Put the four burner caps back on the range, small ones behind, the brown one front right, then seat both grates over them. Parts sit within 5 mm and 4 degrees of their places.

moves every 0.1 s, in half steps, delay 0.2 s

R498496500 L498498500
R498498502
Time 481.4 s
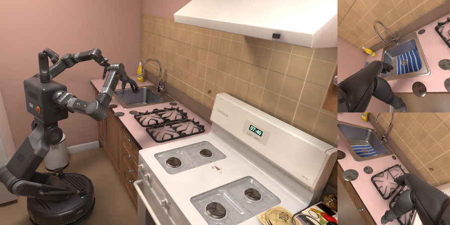C525 R439652639500600500562500578096t515488623i521606624m504606625r487607622l472604602e405651562 L386650725500600500438500421096t515512623i521394624m504394625r487393622l472396602e301624738

R498500502
R501506506502502502500 L496498501
R505512507503504506500e507518505
R508518511505506507500e507516505
R510522517505506509500e507520509
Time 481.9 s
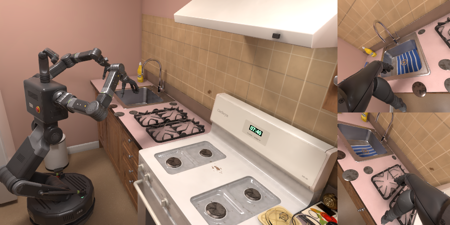C525 R439652639499600501562500578096t515488623i521606624m504606625r487607622l472604602e406652562 L386650725500600500438500421096t515512623i521394624m504394625r487393622l472396602e301624738

R510526525505506509500
R510532531506508511500e515530518
R509534537506508511500e520536527 Le501498496
R508536545506506511500e525536533
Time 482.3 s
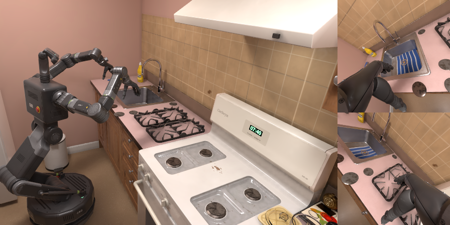C525 R441658643493600504565502576096t515488623i521606624m504606625r487607622l472604602e407655564 L386650725500600500438500421096t515512623i521394624m504394625r487393622l472396602e301624738

R506534556506506511500e523526533
R501536564504504512500e524520541
R495532567503504508500e522514541
R492530572501502506500e523508545
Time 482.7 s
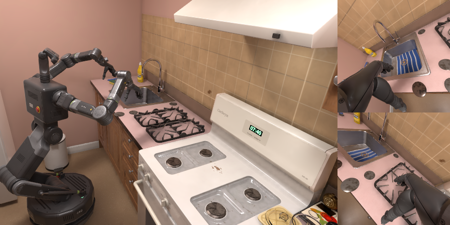C525 R443666652484598509569504572096t515488623i521606624m504606625r487607622l472604602e412662570 L386650725500600500438500421096t515512623i521394624m504394625r487393622l472396602e301624738

R488526576501502504500e521504548
R485518579498502502500e521494552
R482514575498502498500e519486552
R480510573495502495500e517482550
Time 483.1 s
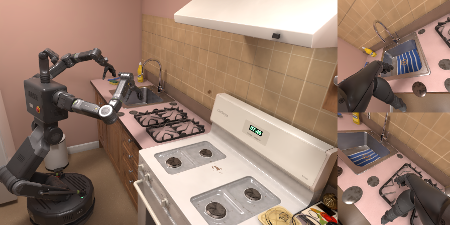C525 R442672667479597510570508571096t515488623i521606624m504606625r487607622l472604602e417665581 L386650725500600500438500421096t515512623i521394624m504394625r487393622l472396602e301624738

R479506570495500493500e515478552
R481502563495500491500e511468547
R482500557494502489500e508466543
R485492551496504488500e505464536
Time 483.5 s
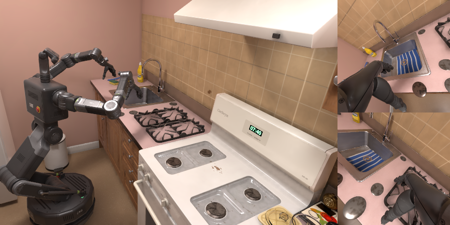C525 R439675683482598507571508570096t515488623i521606624m504606625r487607622l472604602e421661592 L386650725500600500438500421096t515512623i521394624m504394625r487393622l472396602e301624738

R488496542496504486500e503464538
R491490536496502486500e500466530 Le502500498
R494490527496502486500e500468526
R495492521496502488500e499472520 Le502500498
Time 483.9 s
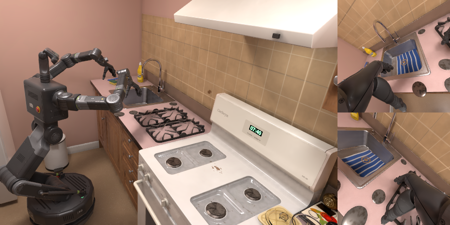C525 R437675694490599503573505568096t515488623i521606624m504606625r487607622l472604602e422653601 L386650725500600500438500421096t515512623i521394624m504394625r487393622l472396602e301624738

R496490517499502490500e498478514
R497492510499502494500e498484512
R497492506499502496500e499490506
R496496503e499492504
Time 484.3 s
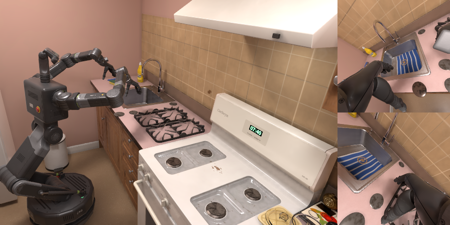C525 R437674698498600501574501567096t515488623i521606624m504606625r487607622l472604602e422647605 L386650725500600500438500421096t515512623i521394624m504394625r487393622l472396602e301624738

Re500500502
hold
hold
hold
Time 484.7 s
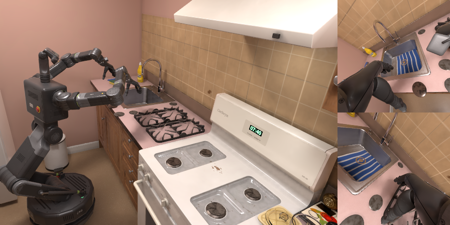C525 R437673699500600500575500567096t515488623i521606624m504606625r487607622l472604602e422646606 L386650725500600500438500421096t515512623i521394624m504394625r487393622l472396602e301624738

hold
hold
R496496499
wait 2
R496496501
B500499495
B499495483
B499489467
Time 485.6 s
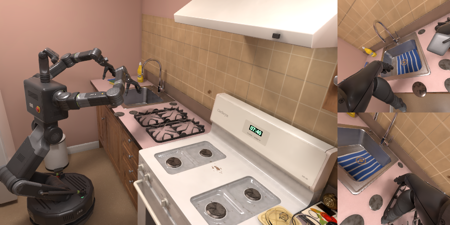C525 R437673699500600500575500567096t515488623i521606624m504606625r487607622l472604602e422646606 L386650725500600500438500421096t515512623i521394624m504394625r487393622l472396602e301624738

R499498494500500500500 B498485452
B497482441
R499498496 B497479433
B497479433
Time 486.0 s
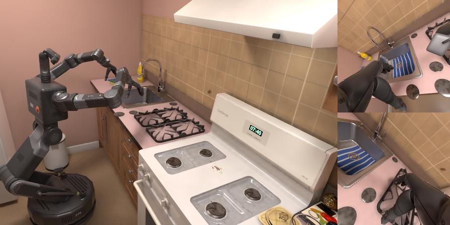C525 R444673684500600500580500560096t515488623i521606624m504606625r487607622l472604602e421646592 L396650714500600500431500427096t515512623i521394624m504394625r487393622l472396602e313624734

B496480434
B497482441
B498485453
B499490467
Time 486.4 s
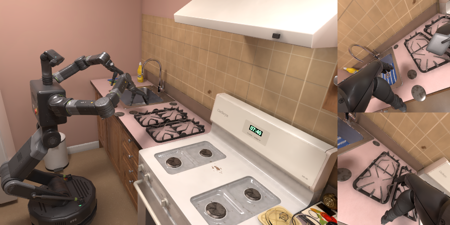C525 R456673644500600500591500542096t515488623i521606624m504606625r487607622l472604602e414646560 L415650684500600500418500443096t515512623i521394624m504394625r487393622l472396602e337624721

B499495484
hold
hold
hold
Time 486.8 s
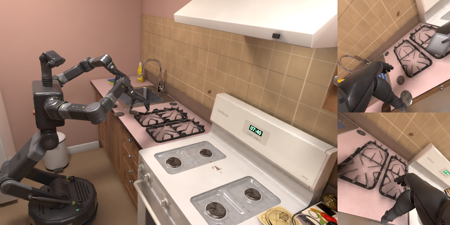C525 R459673624500600500595500532096t515488623i521606624m504606625r487607622l472604602e409646545 L422650667500600500412500452096t515512623i521394624m504394625r487393622l472396602e348624713

hold
hold
hold
hold
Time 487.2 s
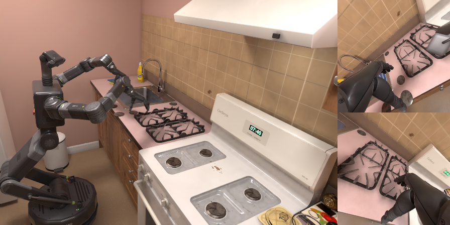C525 R458673625500600500594500533096t515488623i521606624m504606625r487607622l472604602e409646545 L422650668500600500413500451096t515512623i521394624m504394625r487393622l472396602e348624712

hold
R500512514 L491520511t500497501i500503501m500504500r500504500l500503502
R506528525 L487544520t500491501i500509501m500509500r500510500l500507504
R510544539 L483570535498500502500t500488501i500511501m500512500r500512500l500509504
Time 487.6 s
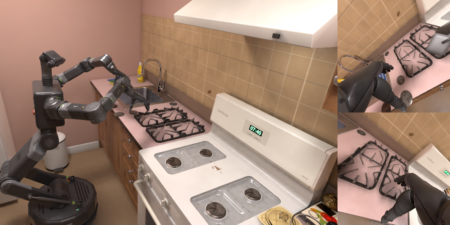C525 R458673624500600500595500533096t515488623i521606624m504606625r487607622l472604602e409646545 L422650668500600500413500451096t515512623i521394624m504394625r487393622l472396602e348624712

R510546545 L480584543t500494500i500505500m500505500r500505500l500504502
R507540537 L476594546499500504500t500496500i500504500m500505500r500504500l500502501e484552557
R504526526 L474596546499500504500t500497500i500502500m500502500l500502501e481550553
R500512512e503502508 L474596544498500502500t500489501i500506501m500504500e477550552
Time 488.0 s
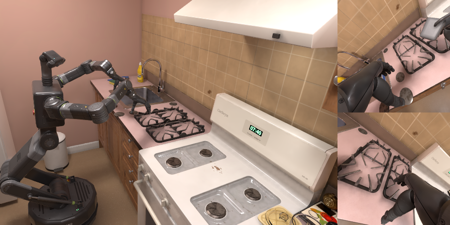C525 R461681631500600500594500533096t515488623i521606624m504606625r487607622l472604602e411648550 L419663674499600499413499452081t515501624i521405626m504405625r488404622l472404606e346631722

L476596544496500503500t500498500i500501500m500501500r500501500e476552548
L479592537t500502500
L484586531498500502500
L490566518
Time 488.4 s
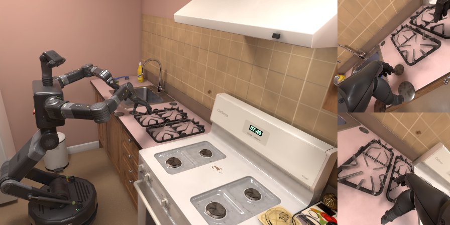C525 R462686635500600500595500533096t515488623i521606624m504606625r487607622l472604602e413649552 L415682682497600498413497452072t515495625i521409626m504408625r488406622l472406607e342642733

L495546507
L496522501
hold
hold
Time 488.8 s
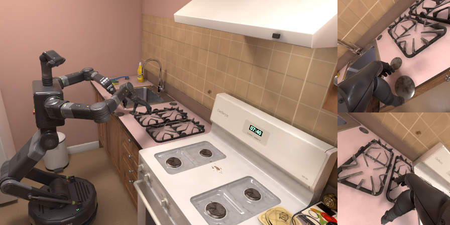C525 R462685635500600500595500533096t515488623i521606624m504606625r487607622l472604602e412649552 L413699688496600497413495452076t515499625i521408626m504408625r488407622l472406607e340650737

hold
hold
hold
L498498500
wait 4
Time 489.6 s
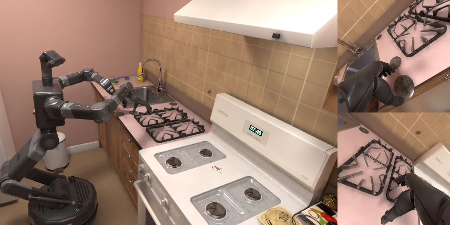C525 R462685635500600500595500533096t515488623i521606624m504606625r487607622l472604602e412649552 L413700687496600497413495452076t515499625i521408626m504408625r488407622l472406607e340651737

L494496501
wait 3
Lt500509500i500495500m500495500r500507500
Lt500511499r499513500
Lt500512498r496508502
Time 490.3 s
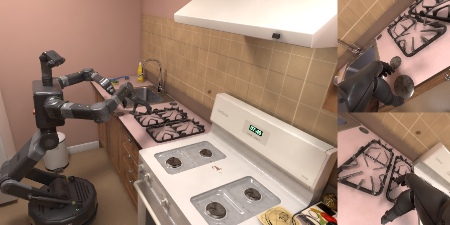C525 R462685635500600500594500533096t515488623i521606624m504606625r487607622l472604602e412649552 L412700688496600497413495452077t515499625i521408626m504407625r488407622l472406607e340651737

Lr498513499
Lr499513498
Lr501513498l501500500
Lr501512497
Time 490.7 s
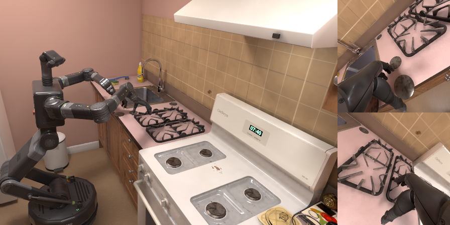C525 R462685635500600500595500533096t515488623i521606624m504606625r487607622l472604602e412649552 L412700688496600497413495452095t515512623i521403626m504403625r485423622l471406608e340651737

Lr502512496
Lr501512496
Lr501510497
Lr501509497
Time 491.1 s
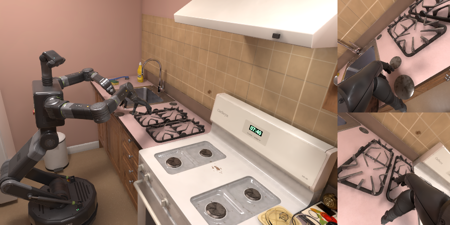C525 R462685635500600500595500533096t515488623i521606624m504606625r487607622l472604602e412649552 L412700688496600497413495452095t515513623i521403626m504403625r487439617l472406608e340651737

Lr501509497
Lr501509497
L498508500500502500500r501508497
L500526500r501506497
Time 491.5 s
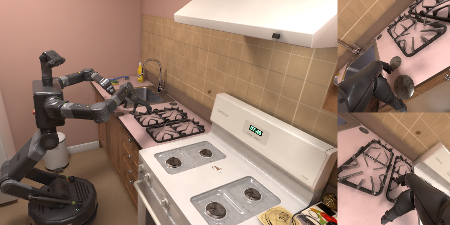C525 R462685635500600500595500533096t515488623i521606624m504606625r487607622l472604602e412649552 L412700688496600497413495452095t515513623i521403626m504403625r488451614l472406608e340651737

L500540500
L500542500e506518497
L498538500
L498526500502500500500
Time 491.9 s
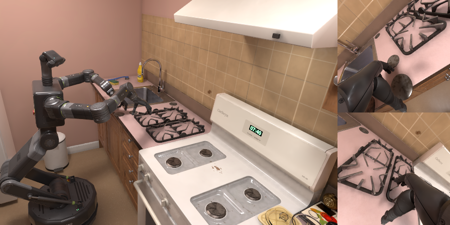C525 R462685635500600500595500533096t515488623i521606624m504606625r487607622l472604602e412649552 L413706687495600497412494453095t515513623i521403626m504403625r489458611l472406608e340654737

L494514499
L490508497
L487504496
L485500494
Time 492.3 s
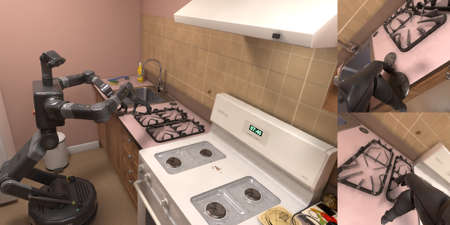C525 R462685635500600500594500533096t515488623i521606624m504606625r487607622l472604602e413649552 L412711687495600498412495453095t515513623i521403626m504403625r489458610l472406608e341656737

L487498494m500501500
L492494497i500502500m500502500
L496480501m500503501
L498462502i500502500m500501501
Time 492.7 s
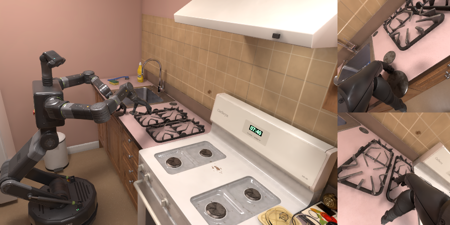C525 R462685635500600500595500533096t515488623i521606624m504606625r487607622l472604602e413649552 L410712686495600498412495452096t515513623i521402625m504402625r489458610l472406608e340656737

L498458502499492496500i500500499
L498470502501480490500i500499500m500499499
L496484501500472486500m500499499
L494494501500468484500e510494488
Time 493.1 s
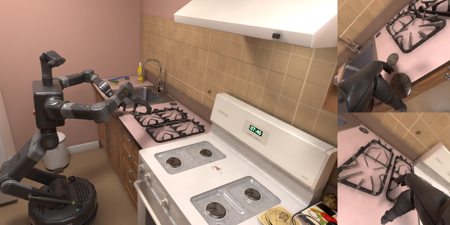C525 R461685635500600500595500533096t515488623i521606624m504606625r487607622l472604602e413649552 L410705686497600498414496449094t515513623i521404625m504404626r489458610l472406608e340654737

L494498501502466484500
L494500501502466484500
L494500499502466484500
L494500501502466484500
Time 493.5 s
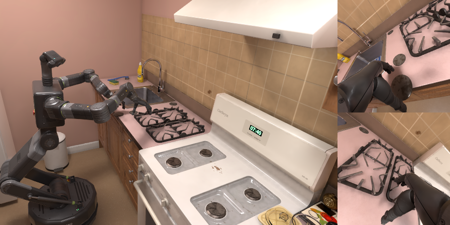C525 R462685635500600500595500533096t515488623i521606624m504606625r487607622l472604602e413649552 L410704686508600499426505433095t515513623i521403625m504403625r489458610l472406608e342653735

L494500499502466486500e521500475
L494500499502466486500e520486473
L494498499502466484500e520484473
L494500499502466484500e520490473
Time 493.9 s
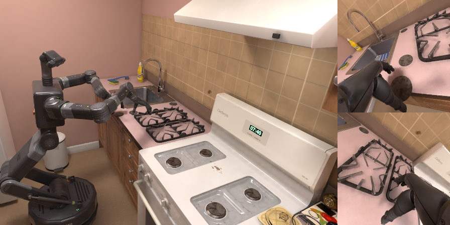C525 R462685635500600500594500533096t515488623i521606624m504606625r487607622l472604602e412649552 L410705686520598504449514415095t515513623i521403625m504403625r489458610l472406608e346654731

L494500501502468484500e518486473
L496498501500470486500e518488471
L494500501500474488500
L496498499501480490500e513494478
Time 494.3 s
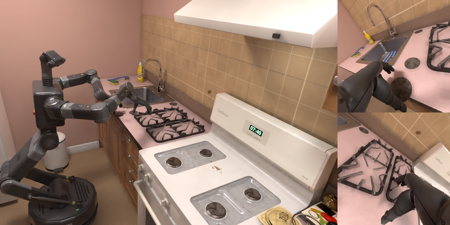C525 R462685635500600500595500533096t515488623i521606624m504606625r487607622l472604602e413649552 L410705687530595511472519406095t515513623i521403625m504403625r489458610l472406608e350651725

L496500499501488494500
hold
hold
hold
